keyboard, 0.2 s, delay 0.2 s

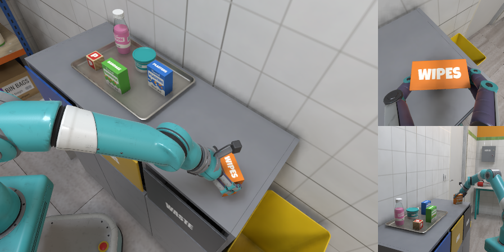R 139 531 265, 65 74 17, 26 0 -97, 73, tips 0 -46 123, 10 42 123, -10 42 123. Camera 599, 6 80 60, 100 -8 0

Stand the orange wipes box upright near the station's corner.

> z10 thumb 0 -4 0 index 0 5 0 middle 0 5 0
